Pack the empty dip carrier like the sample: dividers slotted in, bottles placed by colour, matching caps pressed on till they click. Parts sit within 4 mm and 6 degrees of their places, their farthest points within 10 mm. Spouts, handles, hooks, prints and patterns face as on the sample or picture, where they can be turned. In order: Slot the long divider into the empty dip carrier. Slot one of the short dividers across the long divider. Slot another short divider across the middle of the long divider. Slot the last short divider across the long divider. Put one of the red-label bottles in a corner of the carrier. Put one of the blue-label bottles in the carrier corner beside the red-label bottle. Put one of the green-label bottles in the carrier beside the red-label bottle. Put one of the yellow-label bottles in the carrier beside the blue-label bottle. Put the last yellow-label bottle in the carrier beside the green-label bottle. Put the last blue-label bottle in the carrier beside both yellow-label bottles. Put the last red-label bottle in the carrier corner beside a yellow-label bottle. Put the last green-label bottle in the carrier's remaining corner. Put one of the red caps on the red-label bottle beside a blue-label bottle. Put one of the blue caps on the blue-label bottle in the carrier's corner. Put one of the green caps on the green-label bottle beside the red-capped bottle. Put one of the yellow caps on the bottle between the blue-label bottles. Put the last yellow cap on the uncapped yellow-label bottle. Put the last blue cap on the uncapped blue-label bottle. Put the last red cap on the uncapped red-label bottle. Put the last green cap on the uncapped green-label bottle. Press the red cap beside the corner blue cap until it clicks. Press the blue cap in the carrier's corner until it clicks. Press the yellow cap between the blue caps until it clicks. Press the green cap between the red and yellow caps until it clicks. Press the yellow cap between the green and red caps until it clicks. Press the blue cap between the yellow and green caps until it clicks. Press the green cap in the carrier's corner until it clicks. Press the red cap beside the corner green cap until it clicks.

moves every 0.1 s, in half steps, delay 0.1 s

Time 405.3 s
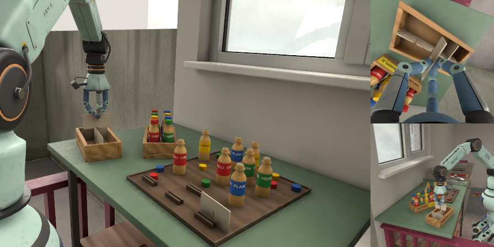C515 R424561497501600500453500588000t500491646i506504646m495504645e430458420

R501520501
R500522500
R500526500
R500530500
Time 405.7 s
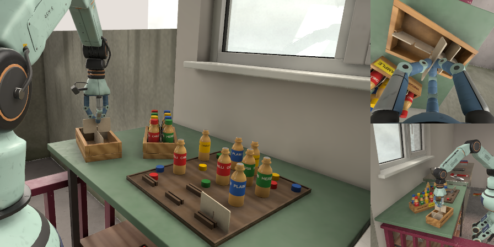C515 R424565498501600500454500589000t500491646i506504646m495504645e430460422

R500530500
R500526500t501521487
R500520500
R500512500
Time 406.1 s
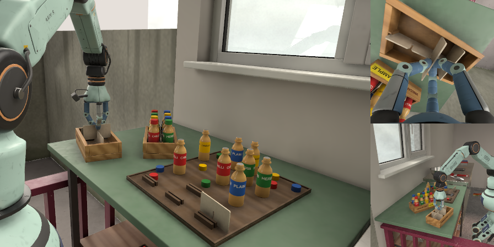C515 R424571497501600500454501589000t500491646i506504646m495504645e430463424

hold
hold
Rt501511494i488491491m511492492
Rt500499500i499500500m501500500
R500504500t500498500i502501500m498501500
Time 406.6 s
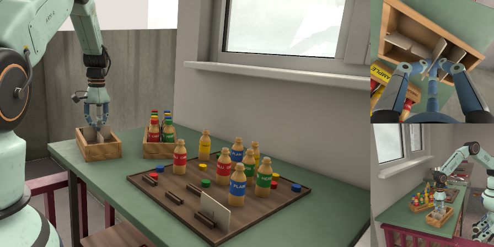C515 R424572498501600500454500589000t500491646i506504646m494505645e430464424

R500502500t500496500i504502500m497502500
R500500500t500490500i511505500m491504500
R500494500t500487500i513506500m490504500
R500482500t500487500m491504501
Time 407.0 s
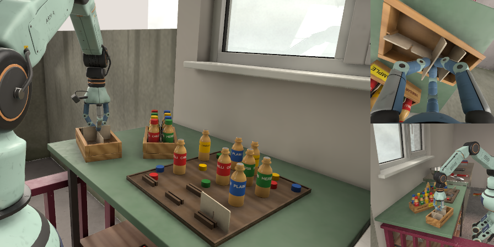C515 R424571498501600500454500589012t500484646i512507646m489508645e430464424

R497472503t500496501i505502501
R491478513t500501501i501500501
R487492523
R489508522501500499500t500502500
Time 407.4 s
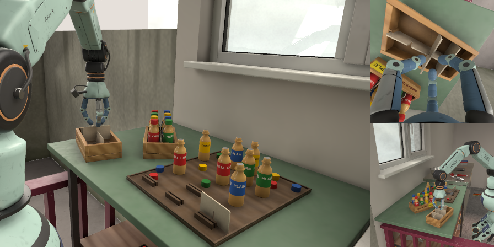C515 R422567499501600500454500589027t500477647i519511647m483511646e430463423

R494520513
R496528504
R500530500
R500530500
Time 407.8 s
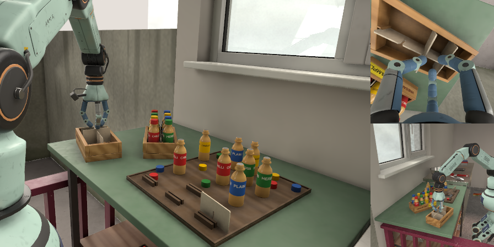C515 R421571502501600500454500589026t500479647i519510647m483511646e428467426

R500528500
R499528501
R497526503
Rt500497503
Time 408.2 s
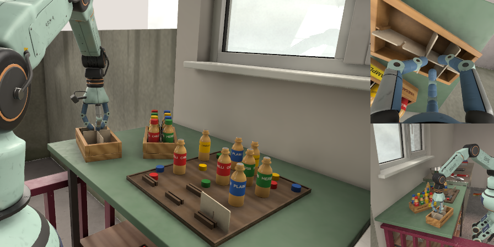C515 R422572501502600500454501589024t500481644i519510647m483511646e428468427

hold
R497522503t500496503i498499500m500499500
R497506503t500500501i493497498m505496498
R497484503t500504498i488493494m511493495
R501460499503502503500t500508496i486492492m514492493
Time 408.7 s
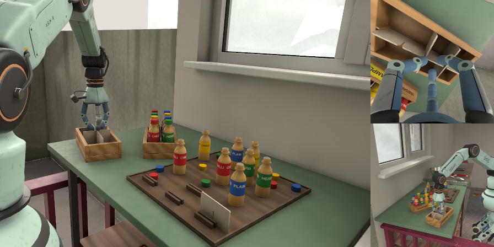C515 R422572502502600500454501589023t500480645i517510647m483510646e428468427

R509438490503504503500t500500501i504502502m496502502
R528436469501510501500i509505504
R547446451500518500500i510506505
R563464435500526500500
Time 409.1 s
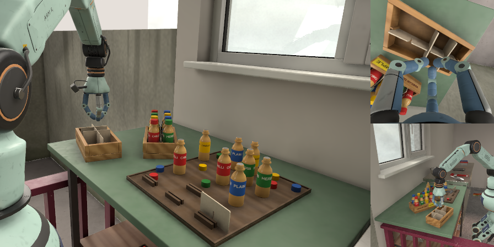C515 R424561499501600501457499590015t500482645i513507645m487507645e430460421

R572480422500528500500
R575492419499530501500
R576498418497532500500
R576504418499530499500
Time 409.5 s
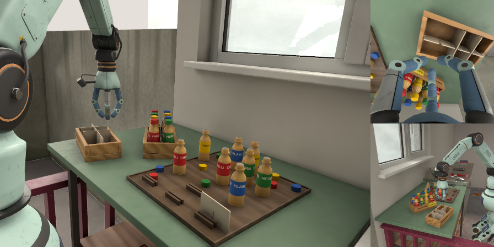C515 R439556483500600502477499597023t500480647i517510646m483510647e438447409

R576504418499530499500
R576502418499530499500
R577502419499530499500
R577504419500530500500
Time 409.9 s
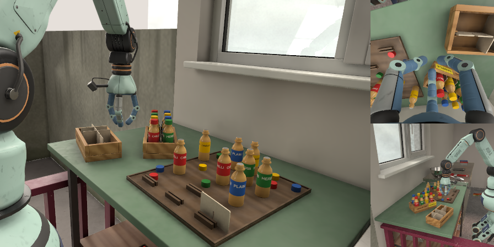C515 R455557465501600501499499600023t500480647i517510646m483510647e445439398

R575504419500530500500
R575502419499530499500
R576502418497530500500
R575504419499530499500
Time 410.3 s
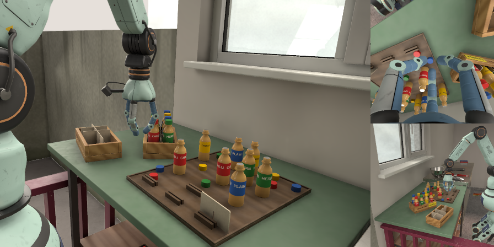C515 R472558447501600501522499597023t500480647i517510646m483510647e450434388

R576504420499532499500
R576504420499530499500
R576502418500530500500
R576502418500530500500
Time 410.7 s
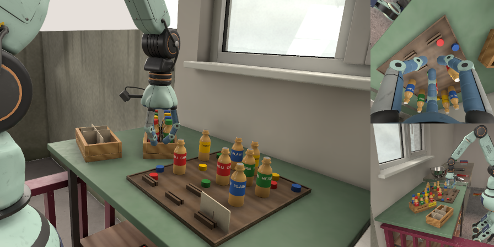C515 R488558429501600501544499590023t500480647i517510646m483510647e454432380

R576504418499530499500
R576504420499530499500
R576506420499530499500
R576510420499530499500
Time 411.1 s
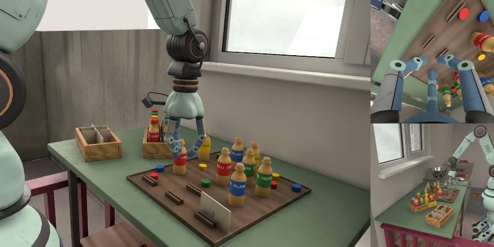C515 R505559411500600501563499578023t500480647i517510646m483510647e459432374

R573520423499530499500
R567538431499526499500
R553554443499522499500
R532558467499514499500
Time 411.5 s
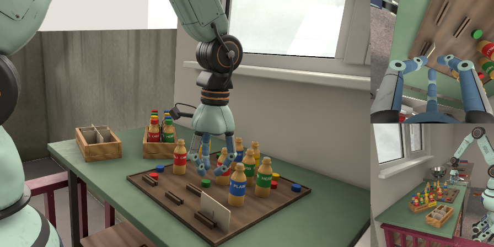C515 R520564394500600501578499562023t500480647i517510646m483510647e469435371

R513552485
R503530497
hold
hold
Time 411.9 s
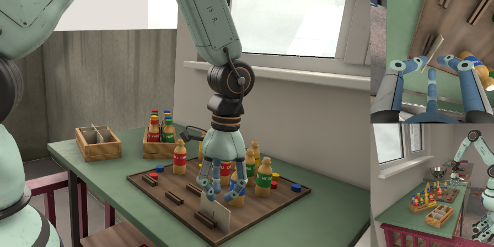C515 R525574389501600501582499557023t500480647i517510646m483510647e477440373

hold
R499512499t500505500i496498500m505498500
R499524499
R499526499t500505500i496498500m505498500
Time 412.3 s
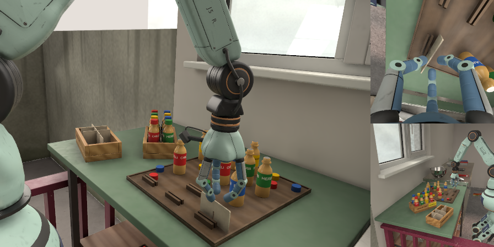C515 R524575389501600500582499557022t500481647i517510647m483509647e478440373

R500520500t500505500i496498500m505497500
Rt500505500i496498500m505497500
R500502500t500505500i496497500m505497500
Rt500505500i495497500m505497500
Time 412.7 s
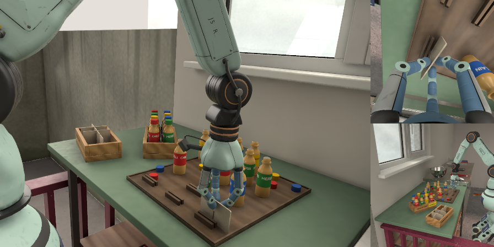C515 R524579389501600500582499557010t500488647i512507647m489506647e480443374

Rt500500499i495497500m501499500
Rt500500499i495497499
Ri494496499m500499499
Rt500511496i490494493m512493493
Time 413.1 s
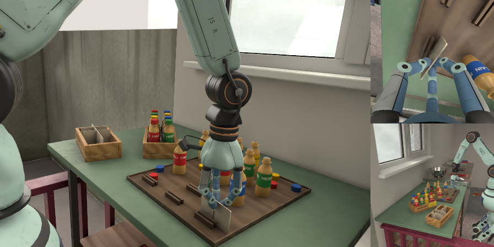C515 R524579389501600501582499557005t500488647i508505648m491506648e480443374

R500498500t500519490i482489486m522487485
R500482500t500524486i476486479m528484478
R499462501i477485480m525484479
R493440507500498500500m524484480
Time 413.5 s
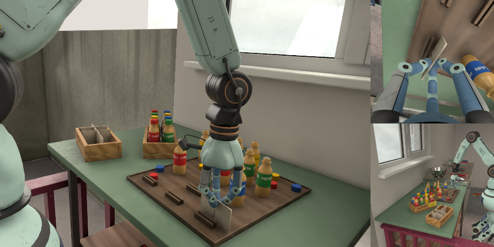C515 R524578389501600500582499557000t500491646i505504646m494505646e479442374

R483428517500492500500i478485481
R465428536500484500500
R448438553499476501500
R434456565499472501500
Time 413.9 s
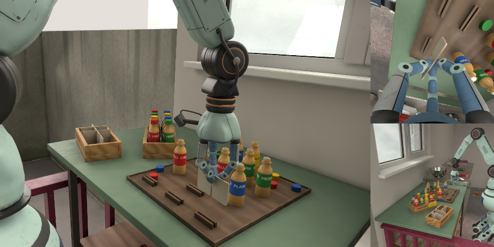C515 R520563393502600501578498562000t500491646i505504646m494505646e468434371

R429472571500470500500
R428482575501468501500
R425488575500466503500
R424492577499466501500
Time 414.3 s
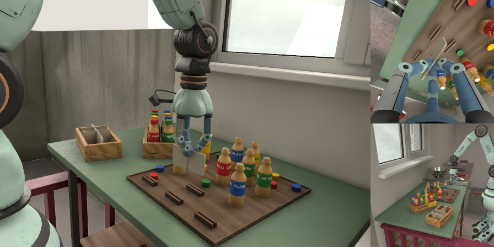C515 R506556408502600500563499578000t500491646i505504646m494505646e458430372

R425490578500466500500
R427490577501466501500
R425490575501466501500
R425492575501468501500
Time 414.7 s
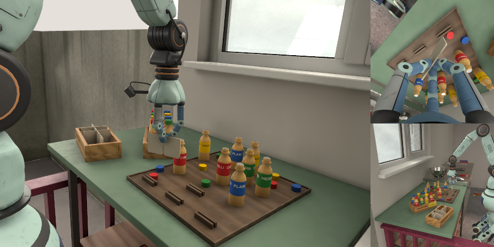C515 R489554425502600500541500591000t500491646i505504646m494505646e452430376

R425492575500468503500
R427490577500466503500i479485482m523483481
R427490577501466501500
R427490577501468501500
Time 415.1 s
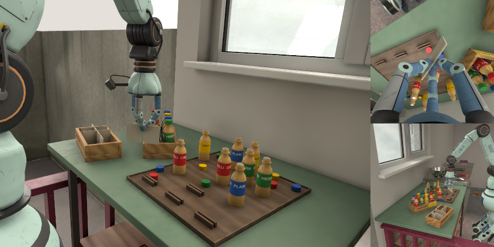C515 R473551442501600500517500599000t500491646i505504646m494504646e448431382

R425492575501468501500
R427492577501466501500
R425490575501466501500
R425490575501466501500
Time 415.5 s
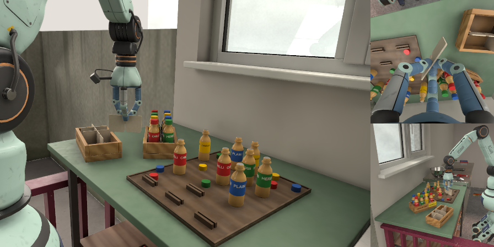C515 R457549458501600500492500600000t500491646i505504646m494504646e444434390

R425494575501466501500
R427500577500468500500
R428510575500468500500
R439528563501472501500
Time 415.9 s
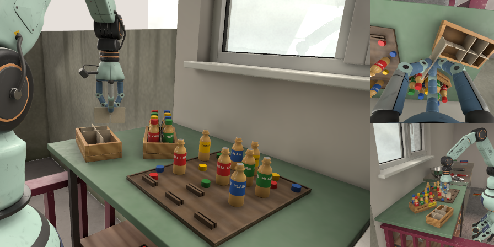C515 R441548475502600500467500594000t500491646i505504646m494504646e438440401

R452544548501478501500
R472550529501488501500
R487546512501494501500
R497528503t500522486i479484482m522483481
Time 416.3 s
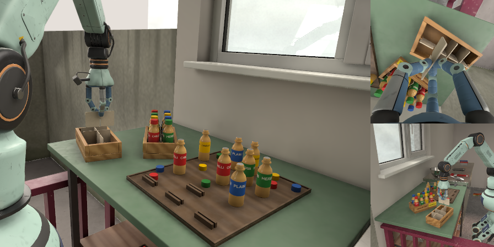C515 R430556486501600500452501588000t500491646i505504646m494504646e434449412

hold
hold
hold
R499504501500504500500
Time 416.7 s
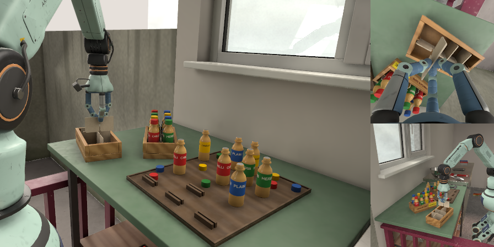C515 R429560486501600501451500587000t500491646i505504646m494504646e434450413

R499510501501506499500
R499516501
R500520500
R503524500t500523485i480484482m522482481
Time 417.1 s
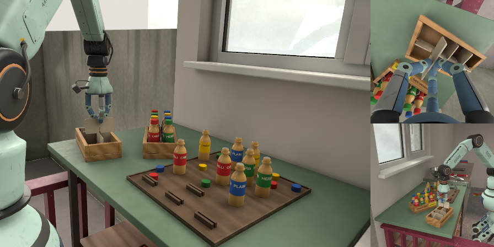C515 R429562487501600501454500589000t500491646i505504646m494504646e433451414

R501528499
R500530500
R500530500
R500526500
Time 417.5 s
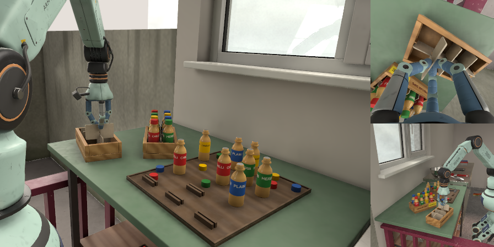C515 R429567487501600501454500589000t500491646i505504646m494504646e433453416

R500520500
R500512500
Ri481484483
hold
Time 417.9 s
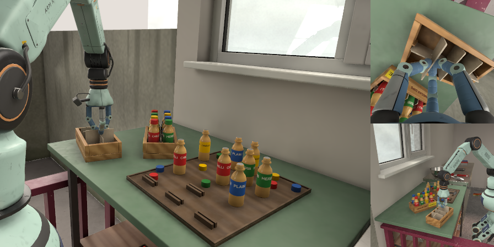C515 R430571487501600501454500589000t500491646i505504646m494504646e433455418

hold
Rt500512493i490491493m511490492
R500502500t500501500i499500500m501500500
Rt500498500i502501500m498501500
Rt500496500i503502500m497502500
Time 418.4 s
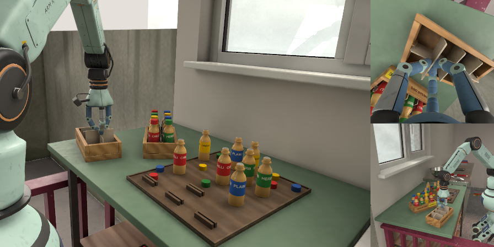C515 R429571487501600501454499589001t500491647i506505647m494505647e433455418

R500500500t500489499i510504499m490504499
R500494500t500487500i513506500m487505500
R500482500t500489500i511505500
R497474503t500497501i505502501m495502501
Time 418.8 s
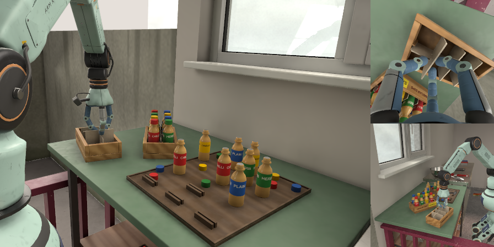C515 R430571487501600501454500589022t500479646i515509646m484509646e433455418

R492478515499500501500
R487490523t500502500
R489508522
R494520513
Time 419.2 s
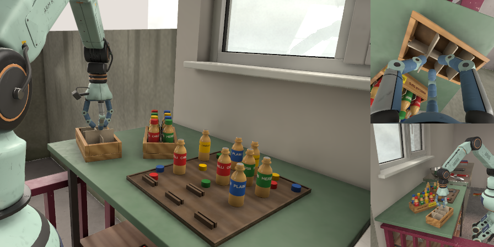C515 R428567490501600501454500589027t500478647i518511647m481511647e433455418

R499526504
R499528501
R500530500
R500528500t500500501
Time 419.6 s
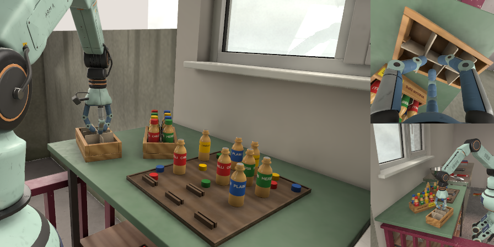C515 R427572491501600500454500589026t500479646i518510647m481510647e432459420

R499524501t500499502
hold
Rt500497504
Rt500496504
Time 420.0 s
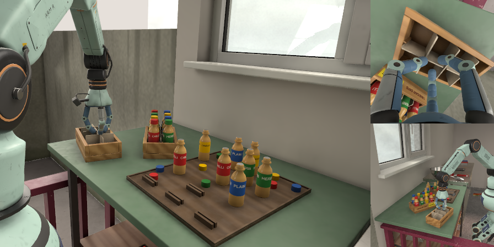C515 R427572490502600500454501589025t500481645i518510647m481510647e432459421

hold
R497518503
R497510503t500495504
R499500501t500495503
R500486500
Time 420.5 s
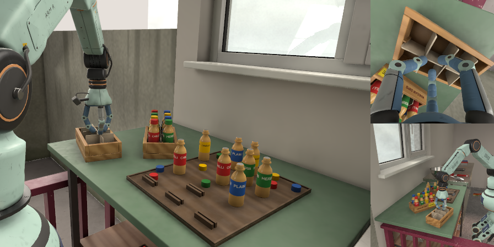C515 R427572491502600500454501589026t500480647i518510647m481510647e432459421

R500462500t500496501
R500442500t500500499
R500442500t500502498
R500452500t500503498
